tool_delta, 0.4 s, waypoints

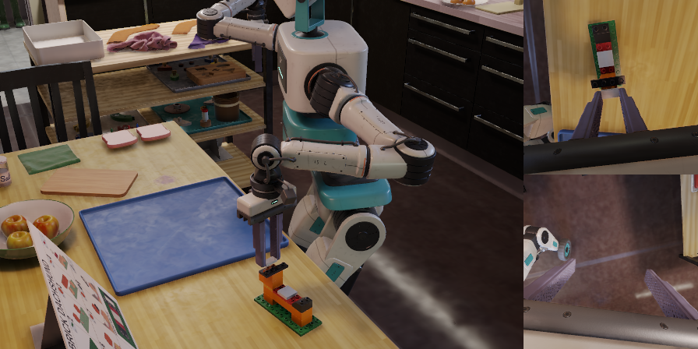R -30 705 2265, 0 100 0, -9 0 100, 128. L 1 805 1153, 0 100 0, -77 0 -64, 31. Base. Camera 1682, -1 46 89, 100 2 0

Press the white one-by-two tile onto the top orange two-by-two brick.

R500500500 L501500506500500500490 B500500500
